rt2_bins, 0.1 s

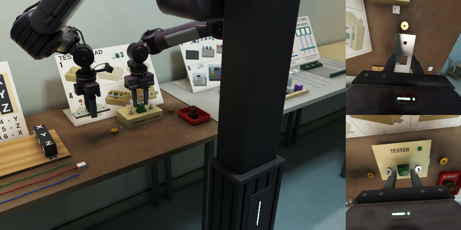R 480 2 84, 0 0 -100, 0 -100 0, 38. L 446 219 116, 0 0 -100, -100 0 0, 41. Base. Camera -576 530 602, 75 -49 -44, -55 -84 -1

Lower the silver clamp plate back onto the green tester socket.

0 127 120 137 127 129 142 168 129 121 128 125 128 128 183 128 128 128
